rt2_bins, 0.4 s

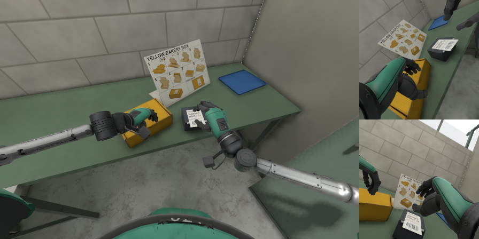R 447 -36 198, 66 50 -56, 59 13 80, 30, tips 15 25 124, 21 69 125, 4 69 125, -12 70 122, -28 72 109. L 426 149 136, 18 -14 -97, -95 25 -21, 60, tips 15 -9 124, 21 -84 125, 4 -85 125, -12 -85 122, -27 -84 111. Base. Head 4 46. Camera 105 6 568, 65 5 -76, 7 -100 0

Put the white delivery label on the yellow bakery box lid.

0 133 96 87 84 147 84 177 128 128 128 128 128 128 128 128 128 128 128 128 128 128 128 128 128 128 128 128 128 95 128 128 128 128 128 128 128 128 128 128 128 128 128 128 128 128 128 128 128 128
